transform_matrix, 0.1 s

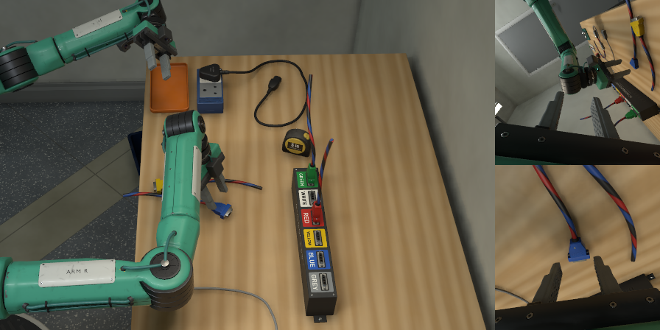R 681 -261 56, 17 -33 -93, 90 43 1, 47. L 725 30 219, -46 -89 -7, 59 -24 -77, 40. Camera 27 -1163 1429, 42 51 -75, 79 -62 2
right matrix: -0.396 0.902 0.170 0.681 0.842 0.431 -0.326 -0.261 -0.367 0.015 -0.930 0.056; gripper: 0.047
left matrix: -0.667 0.587 -0.458 0.725 0.393 -0.245 -0.886 0.030 -0.633 -0.772 -0.067 0.219; gripper: 0.040

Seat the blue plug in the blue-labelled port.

right matrix: -0.391 0.906 0.162 0.683 0.843 0.423 -0.332 -0.261 -0.369 0.007 -0.929 0.037
left matrix: -0.668 0.587 -0.458 0.725 0.393 -0.245 -0.886 0.030 -0.633 -0.772 -0.067 0.219
